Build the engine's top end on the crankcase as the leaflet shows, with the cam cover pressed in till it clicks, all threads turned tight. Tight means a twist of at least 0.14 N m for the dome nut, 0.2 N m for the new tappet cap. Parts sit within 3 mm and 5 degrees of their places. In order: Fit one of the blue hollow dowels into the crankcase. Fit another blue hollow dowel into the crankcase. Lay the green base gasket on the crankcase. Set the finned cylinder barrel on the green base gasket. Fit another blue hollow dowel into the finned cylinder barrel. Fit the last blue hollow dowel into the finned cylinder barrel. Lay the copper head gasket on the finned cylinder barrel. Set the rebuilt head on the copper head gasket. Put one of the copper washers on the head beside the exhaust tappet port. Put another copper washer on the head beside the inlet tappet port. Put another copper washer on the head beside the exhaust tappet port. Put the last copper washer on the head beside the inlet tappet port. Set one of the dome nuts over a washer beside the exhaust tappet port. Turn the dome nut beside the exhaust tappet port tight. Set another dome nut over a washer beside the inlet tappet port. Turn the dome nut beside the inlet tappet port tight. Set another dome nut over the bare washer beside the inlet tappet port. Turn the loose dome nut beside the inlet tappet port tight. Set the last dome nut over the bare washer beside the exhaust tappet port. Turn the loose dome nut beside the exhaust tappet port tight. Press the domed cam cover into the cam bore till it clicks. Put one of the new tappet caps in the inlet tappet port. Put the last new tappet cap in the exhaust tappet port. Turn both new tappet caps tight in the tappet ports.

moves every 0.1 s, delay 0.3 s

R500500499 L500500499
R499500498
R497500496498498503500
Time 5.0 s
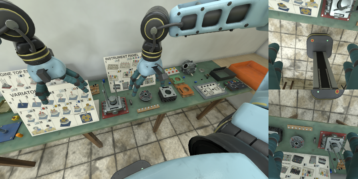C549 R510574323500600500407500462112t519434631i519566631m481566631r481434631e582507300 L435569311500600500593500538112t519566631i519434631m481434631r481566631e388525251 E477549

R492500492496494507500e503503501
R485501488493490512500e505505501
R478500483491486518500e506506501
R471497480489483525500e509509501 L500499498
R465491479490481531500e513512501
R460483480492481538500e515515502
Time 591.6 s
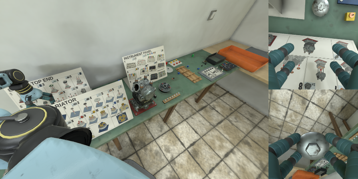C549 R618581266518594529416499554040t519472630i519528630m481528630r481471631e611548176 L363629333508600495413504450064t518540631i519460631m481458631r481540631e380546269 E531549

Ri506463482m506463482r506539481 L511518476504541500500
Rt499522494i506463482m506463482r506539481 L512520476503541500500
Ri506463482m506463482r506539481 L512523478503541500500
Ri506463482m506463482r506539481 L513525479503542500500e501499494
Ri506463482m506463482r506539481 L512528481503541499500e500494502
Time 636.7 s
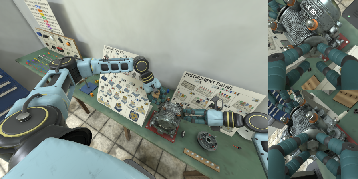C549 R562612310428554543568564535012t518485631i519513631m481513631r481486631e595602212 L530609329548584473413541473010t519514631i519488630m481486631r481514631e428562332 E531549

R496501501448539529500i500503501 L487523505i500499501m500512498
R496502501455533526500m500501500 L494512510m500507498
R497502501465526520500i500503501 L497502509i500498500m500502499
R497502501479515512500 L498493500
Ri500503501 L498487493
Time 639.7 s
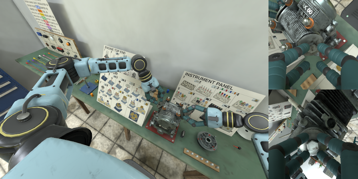C549 R562612310427554543494557418012t519485631i519514631m481514631r481486631e595602212 L529609332547584472412540474012t519514631i519486631m481486631r481514631e428562333 E531549

Rt499501500r500501500 L498501494i500498501
L496500489
L493500486
L492502485i500497501
Rt500501500 L491504487e492497498
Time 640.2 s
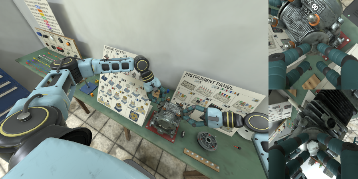C549 R562612310428554543494557418012t519486631i519514631m481514631r481486631e595601212 L531610332548584472413541473010t519514631i519488630m481486631r481514631e429563332 E531549

Re502498502 L491506489i500496502
L493504492
Rm500499499
Rr500501500 Li500496502
Rm500498499
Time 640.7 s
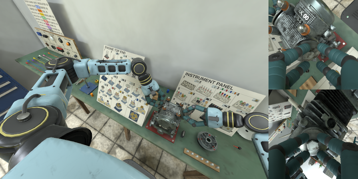C549 R562612310428554543494557418012t518486631i519514631m481514631r481486631e595601212 L528610327548584473413541473011t519514631i519487630m481486631r481514631e425562332 E531549

Rm500499500
R497502500 L499502498
R499501499501498500500i500499500m500501501 L497505497
R501499498504496497500 L494509496
R502498497516487490500 L492512497
R502497497529478483500 L492514499
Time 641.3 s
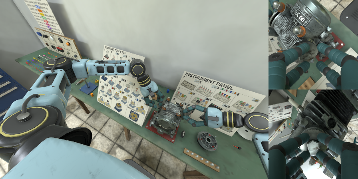C549 R562612310428554543494557418012t518486631i519514631m481513631r481486631e596601212 L526611326548583472413541473012t519514631i519486631m481486631r481514631e424562331 E531549

R502498497540470477500r500499500 L493514502
R502499498546466474500t500499500r500499500 L495513504
R501500498549463472500 L495508504
R500500499550462471500 L495503504
R500500499551462471500 L493497504i500497501
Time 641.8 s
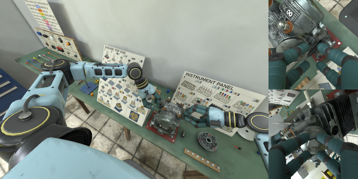C549 R563611309428554542529580447011t518487631i519514631m481514631r481487631e597601212 L524616326548583472413541473012t519514631i519486631m481486631r481514631e422563330 E531549

R500500499551463472500 L492491505i500499500
R499500498551463472500 L499484505i500502499
R499499499550462471500 L510479506
R500499499550462471500 L521480510
R501500499550462471500 L526486512
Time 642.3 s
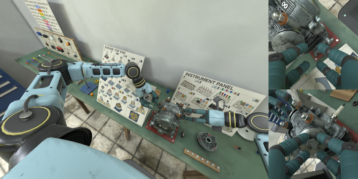C549 R563611309427554543569561539012t518486631i519514631m481514631r481486631e596601212 L521616329547584472413541473015t519514631i519483632m481486631r481514631e420563329 E531549

R500500499551462471500 L524495506
R499500499551463471500 L518502498
R499499499551463471500 L509504495
R499499499550462471500 L503502496
R500499499550462471500 L499500492
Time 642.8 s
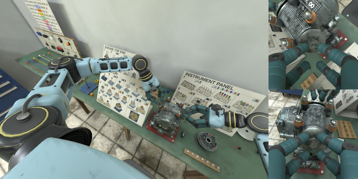C549 R563611309428554543531470590012t518486631i519514631m481514631r481486631e595602211 L530610332547584472412540473013t519514631i519485631m481486631r481514631e429562332 E531549

R501500499550462471500 L497499487
R501500498550463471500 L495500484
R500499498550463471500 L493502484
R500499498551462471500 L492504485
R500499499551462471500 L491506487
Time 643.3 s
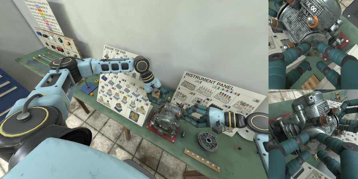C549 R563611309427554542467419548012t518486631i519514631m481514631r481486631e595602211 L531610330548583472413541473011t519514631i519487631m481486631r481514631e429562332 E531549

R500500499550462471500 L490509490i500498501
R500500499550463471500 L490511493
R500500498550463471500 L491512496i500497502
R500499499550463471500 L491513499
R500500499548465473500 L493514502e497499499
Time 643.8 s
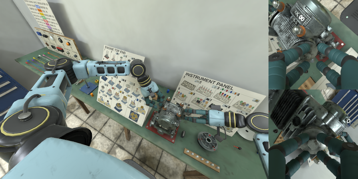C549 R563611309427554542431443455012t518486631i519514631m481514631r481486631e595602212 L527612326548583472413541473011t519514631i519487630m481486631r481514631e425563331 E531549

R499501500542469476500 L494513504e498500499
R497503500524482487500 L496508504
R495503501503498498500 L495503503
R496503501480515511500 L493497504i500498501
R496502501464527520500 L491492505i500499500
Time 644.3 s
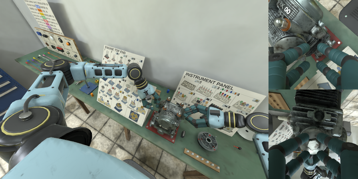C549 R563611309427554542461519410012t518486631i519514631m481514631r481486631e595602212 L523617327548583472413541473012t519514631i519486631m481486631r481514631e422563330 E531549

R497502501454534526500 L498484507i500501499
R497501501450537529500 L509479508
R497502501449538530500m500499500 L520480511
R497502501448538530500r500499501 L525486513
R497501501448538529500 L523496507
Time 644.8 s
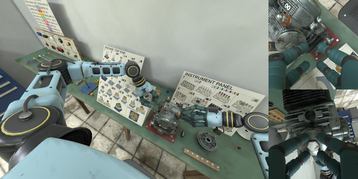C549 R562612310428554543438475426012t518486631i519514631m481515631r481487631e594603213 L521614330547584473413541473013t519514631i519485632m481486631r481514631e420562330 E531549

R497501501448538529500 L517503500
R496501501448538529500m500497499r500498501 L509505497
R496502501448538529500r500498501 L502502497
R497502501448538530500i500501500 L498501493
R497502501449538530500 L496500488i500498501
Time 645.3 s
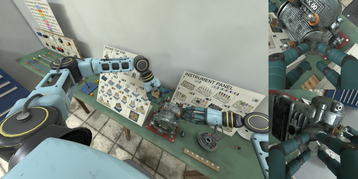C549 R562612310428554543445417511012t518486631i519514631m481515631r481487631e594603213 L531610333547584472412540473011t519514631i519487630m481486631r481514631e429563333 E531549

R497502501449538530500r500498501 L494500485
R497502501449538530500m500497500 L493502485i500497502
R496502501449538530500t500501500r500497501 L492504486i500496502
R496502501449538530500i500502501 L490507488
R496502501448538530500r500497501 L489509491i500495502
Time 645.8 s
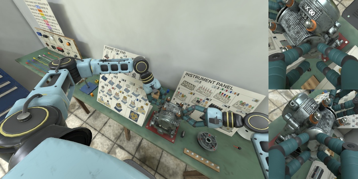C549 R562612310428554543517454587012t518485631i519513630m481514631r481487631e594603213 L530610329548584473413541473010t519514631i519488630m481486631r481514631e428563332 E531549

R496502501448538530500 L489511494
R496502501449538529500 L490513496i500495503
R496502501449538529500t500503499i500502501m500499500 L491514499
R496502501449538529500 L492515502
R496502501448538530500 L494514504i500495502
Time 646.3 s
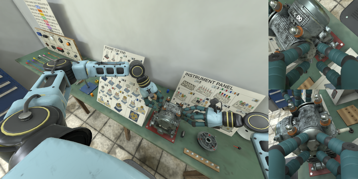C549 R562612310427554542564532570013t518485631i519513631m481513631r481486631e594603213 L526613326548583473413541473011t519514631i519487631m481486631r481514631e424563331 E531549

R496502501448538530500 L495510505e499499500
R496502501448538529500i500503501m500499500 L495504504
R496502501449538529500t500503499m500501500 L492498504
R497502501450537528500 L491492506
R497502501457532524500t500504499m500501500 L498485507i500501499
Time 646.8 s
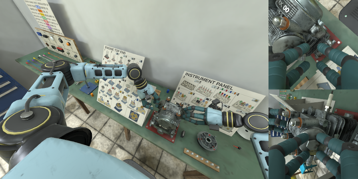C549 R562612310427554542552584483012t518485631i519513631m481513631r481485631e594603213 L523617328548583472413541473012t519514631i519486631m481486631r481514631e422564330 E531549

R497502501467524518500 L507480507i500503499
R497502501480514511500i500502501 L509484504
L506491502i500502499
Rt501501500i500502501m500501500
Rt501500500r500500501
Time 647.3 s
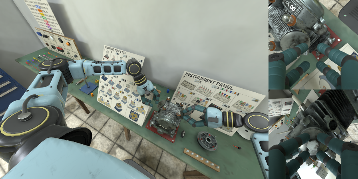C549 R562612310428554543499561421011t518487630i519515631m481514631r481485631e594603213 L523612330547584472413541474014t519514631i519484632m481486631r481514631e421562330 E531549

R497502501499501500500t501500501i500501501
Rt500499501
hold
Rt500498501 L500499502500500501500
R498501500501499499500 L509496507499500505500
R500499498504496497500t499497500 L519493511499501508500
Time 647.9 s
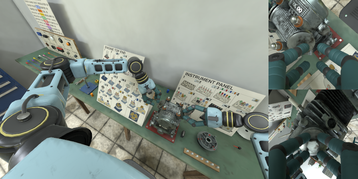C549 R562612310428554543495558418011t519488631i519515632m481514631r481485632e594603213 L524610330547584472413541473012t519514631i519486631m481486631r481514631e423561331 E531549

R502498498516487491500t499497500i500500501r500500499 L522497507499501507500
R502498497529478483500i500499499r500501499 L519503498
R501497497540470477500t500501500 L510504494
R499498497546466473500t500501500 L503501494
R500499498549463472500 L499500491
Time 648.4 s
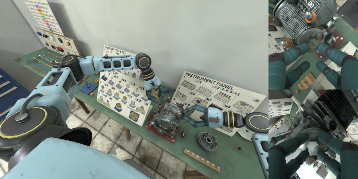C549 R562612309427554542506567426014t518485631i519515632m481514631r481485632e594603212 L530609333540587471409533474012t519514631i519486631m481486631r481514631e431561333 E531549

R501500499551463471500 L497499487
R501500499551462471500 L495500485i500497502
R500500498551462471500 L494502484
R500500498550462471500 L492504485
R500500498550463472500 L491506487500500501500i500495503
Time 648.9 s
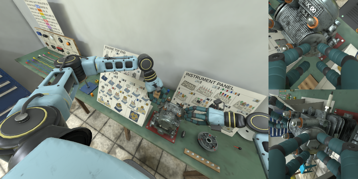C549 R563611309428554543561579502012t518486631i519514631m481514631r481486631e594602212 L531609330540587471409533474010t519514631i519488630m481486631r481514631e433561333 E531549

R501500499550463472500 L490509490i500494503
R501499499550462472500 L490511492
R501499499550462471500 L491513496i500494502
R500499498551462471500 L492513498e495501498
R500500498551463471500 L494514501e498501499
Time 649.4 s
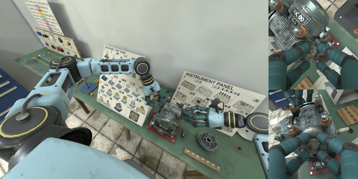C549 R563611309427554542553505584012t518486631i519514631m481514631r481486631e594603212 L526612326540587471409533473011t519514631i519487631m481486631r481514631e428562332 E531549

R500500498551463471500 L495513503
R501500499550463471500 L496508503
R501500499550462471500 L495502503i500495502
R500500499550462471500 L492497504
R500499499550462471500 L491492506i500497501
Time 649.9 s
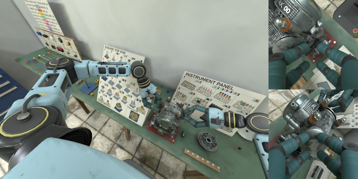C549 R563611309428554543487429569012t518486631i519514631m481514631r481486631e594603212 L523617327540587471409533473012t519514631i519486631m481486631r481514631e426562331 E531549

R499499499550463471500 L499484506i500502499
R499499499550463471500 L510479506i500504498
R500500499551463471500 L520480509
R501500499551462471500 L526486512
R500500499550462471500 L525496506
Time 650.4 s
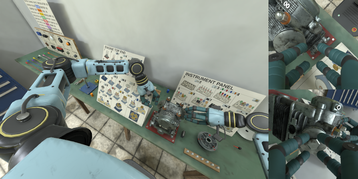C549 R563611309428554542435427482012t518486631i519514631m481514631r481486631e594603212 L522612330540587471409533474015t519514631i519483632m481486631r481514631e425561331 E531549

R499499499550463471500 L519503498
R498500499547465473500 L510505494
R497500499541470476500 L503502495
R496502500523483487500 L499501491
R495503501503498499500 L497500487i500498502
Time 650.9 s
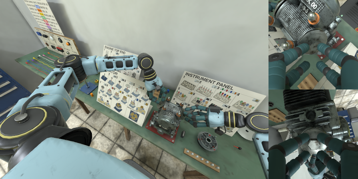C549 R563611309427554542445491417012t518486631i519514631m481514631r481486631e594603212 L531610332539587471409532474011t519514631i519487630m481486631r481514631e433561333 E531549

R497503501480515512500 L495500484
R497503500464527521500 L493502484i500497502
R497503500453535526500 L491504486i500494503
R497502500449537529500t501500500 L490507488i500493503
R497502500448538530500m500499500 L490509491i500493503e492498498
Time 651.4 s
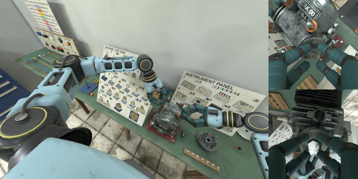C549 R562612310427554543453507412012t518486631i519514631m481514631r481486631e593603213 L530609329540587471409533473008t519514631i519490629m481486631r481514631e432561334 E531549

R497502500449538530500 L490511493i500493503e491501497
R496502500449538529500 L490513496i500492503e492502497
R496502500449538529500i500500501r500500501 L491514498e493505497
R497502501448538530500 L493515501e495504498
R497502501448538530500t500499501 L494514503i500493503
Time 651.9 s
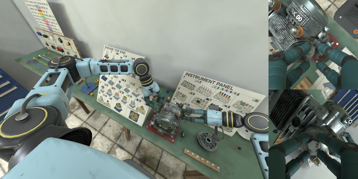C549 R562612310428554543433431473012t519486631i519514631m481515631r481486631e593603213 L526612326540587471410533473010t519514631i519488631m481486631r481514631e428561332 E531549

R497502501449538530500 L494509504
R497502501449538529500t499500500 L494503504i500492503
R497502501449538530500m500498500 L492497505i500493502
R497502501448538530500t500500499 L491492507
R497502501448538530500r500499500 L498485507i500500499
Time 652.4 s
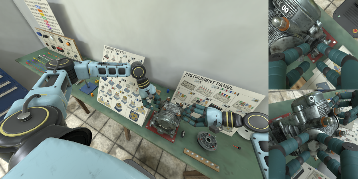C549 R562612310428554543481425563012t519486631i519514631m481514631r481486631e593603214 L523617327540587471409533474012t519514631i519486632m481486631r481514631e426563332 E531549

R496502501448538529500 L509479507i500504498
R496503501449538529500e495504502 L520480510i500505498
R496503500449538529500 L525486513
R496503500449538529500 L523496507
R496502500448538530500i500502500m500501500 L518504499
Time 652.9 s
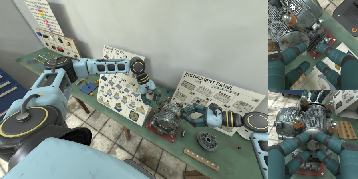C549 R562612310427554542549497587011t519486631i519513631m481513631r481486631e593603214 L523611330540587471409533474015t519514631i519483632m481486631r481514631e425561332 E531549

R496502500448538530500t500500501i500503501 L509505495i500501500
R496502500448538530500
R496502501449538529500i500504501r500501500 L498502492
R496502501449538529500m500501501 L496501488
R496502501449538529500m500501501 L494501485i500497502
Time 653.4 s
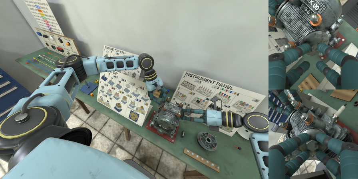C549 R562612310427554542566572521011t519486631i519513631m481513631r481485631e591604214 L532610332540587471409533473010t519514631i519488630m481486631r481514631e434562334 E531549

R496502501450537528500m500501501 L492503485i500496503
R496502501457531524500i500503501 L491505486i500494503
R496502501467524519500 L490507488i500493503e491498498
R497502501480514511500i500502501m500502501 L489509491i500492503
R497502501490507505500 L489512492i500492503
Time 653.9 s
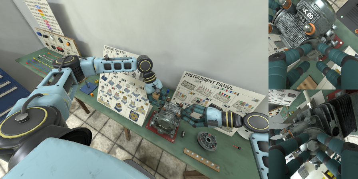C549 R561612310428554543516574435012t518486631i519515631m481513631r481486631e591605214 L530610328540587471409533473008t519514631i519490630m481486631r481514631e432562334 E531549

Ri500501501 L489515494
L489517496i500494502m500510498
L491520500m500515497
L494516503
L495509504m500502500
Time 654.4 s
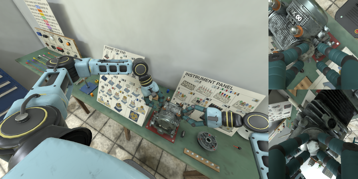C549 R562612310428554543495557418013t518486631i519515631m481514631r481486631e591605214 L525613326541587472410534473012t519514631i519486631m481479632r481514631e426561332 E531549

Ri500500501 L494503504
L491498504
Rt501500500 L491493506
R496502501i500499500m500501500 L498485507i500502500m500499500
Ri500500499m500501500 L507480507i500504499
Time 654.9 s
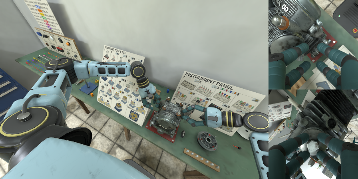C549 R561612310428554543495557418013t518486631i519515632m481514631r481486631e591605215 L522617328540587471409533474016t519514631i519482632m481487631r481514631e425562331 E531549

L509484504
L505491502i500503499
Rm500501500r500499501 Li500502499
hold
hold
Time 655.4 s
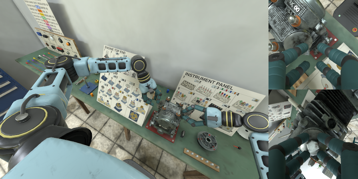C549 R561612310428554543495557418012t519486631i519515631m481515631r481486631e590605214 L523611330540587471409532474013t519514631i519484632m481486631r481514631e426561332 E531549

R499501499501499499500 L509497506
R500499498504496497500 L518494511
R502498498516488490500t499500500m500499500 L522498507
R502497498529478483500 L518504498
R502498497540470477500 L510505494
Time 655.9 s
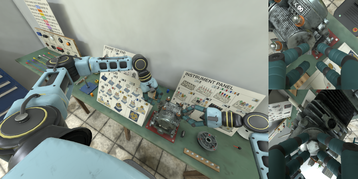C549 R562612310428554543496559419012t519486631i519514631m481515631r481486631e591605214 L526610331540587471409532474012t519514631i519486631m481486631r481514631e427561333 E531549

R501499497546465474500r500501499 L504502495
R500499498549463472500 L499500492i500498501
R500499499551463471500 L497499487
R500499499551463471500 L495500484i500497502
R500500498551462471500 L494501484i500496502
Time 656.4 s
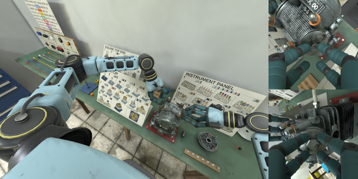C549 R563611309427554542548584473012t518486631i519514631m481514631r481486631e592604213 L532610331540587471409533473010t519514631i519488630m481486631r481514631e434561333 E531549

R500500498550462471500 L492504485e491498498
R501500498550462472500 L491506487i500495502
R501500499550463472500 L490509490i500494502
R501500499550463471500 L490511493
R500500499551463471500 L491513496
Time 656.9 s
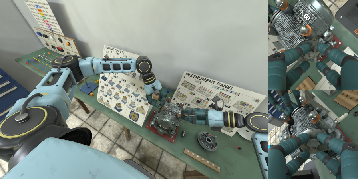C549 R562611309428555542568547556012t518486631i519515631m481514631r481486631e592604213 L529610327540587471409533473010t519514631i519488630m481486631r481514631e431561333 E531549

R500499498551462471500 L492513498i500495502
R500500498550462471500 L494514501
R501500499550462471500 L495513503
R501500499550462471500 L495508504
R501499499550462471500 L494502503
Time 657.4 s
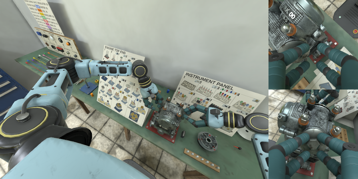C549 R563611309428554543517454587012t518486631i519515631m481514631r481486631e593604212 L524615326540587471409533473012t519514631i519486631m481486631r481514631e427562331 E531549

R500499498550463471500 L492497504i500496502
R500499499551463471500 L491491505i500499501
R499500499551463471500 L499484506i500502499
R499500499550462471500 L510479506i500504499
R500500499550462471500 L521480510
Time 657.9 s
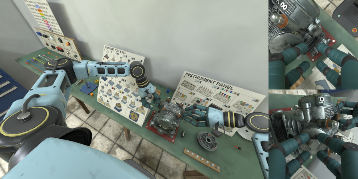C549 R562611309428554542455416530012t518486631i519515631m481514631r481486631e593603213 L521616328540587471409533473016t519514631i519482632m481486631r481514631e425562331 E531549

R501500499550462471500 L526486512i500502499
R500500499551463471500 L524496506
R499499499550463471500 L519503497
R498499499547465473500 L510505494
R497500499541470476500 L503502495
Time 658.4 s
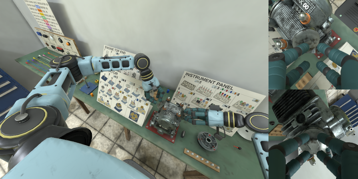C549 R562612309427554542435466432012t518486631i519515631m481514631r481486631e593603213 L529609332539587471409532474012t519514631i519486631m481486631r481514631e432561333 E531549

R496502500523483487500 L499501492e498498500
R496504501503498498500 L497500488e497496500
R497503501480515512500 L495500485i500497502
R497503500464527521500 L493501484
R497503500454534527500t501500500 L491504486i500495503
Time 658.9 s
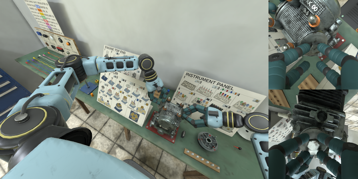C549 R562612309428554542464522410012t518486631i519515631m481514631r481486631e593603212 L532610331540587471409533473010t519514631i519488630m481486631r481514631e434561333 E531549

R497503500450537529500 L490507488i500494503
R497502500448538529500 L490510490i500494503
R497502500448538529500r500499501 L490511492
R497502500448538530500i500499501 L490513496i500493503
R497502501449538530500e495503504 L491514498
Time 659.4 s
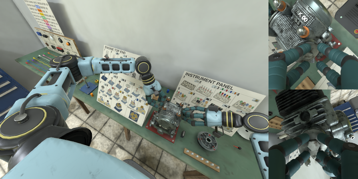C549 R562612310428554543431450447012t518486631i519515631m481514631r481487631e593604213 L527611326540587471409533473010t519514631i519488630m481486631r481514631e429561333 E531549

R496502501448538530500 L493514501
R496502501448538530500 L494513504i500493502
R496502501448538530500m500499500 L494508506
R496503501449538529500 L493503506i500492502
R496503501449538529500r500498501 L491497506
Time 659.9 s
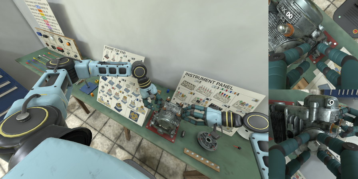C549 R562612310428554543455416530012t519486631i519514631m481514631r481487631e592604214 L524616326540587471409533474010t519514631i519488631m481486631r481514631e426562332 E531549

R496503501449538529500i500499500 L491492507
R497503501448538530500 L498485507i500501500
R497503501448538530500 L509479508i500504499
R497503501448538530500 L520480511i500505499
R496503501448538529500 L525486513i500504499
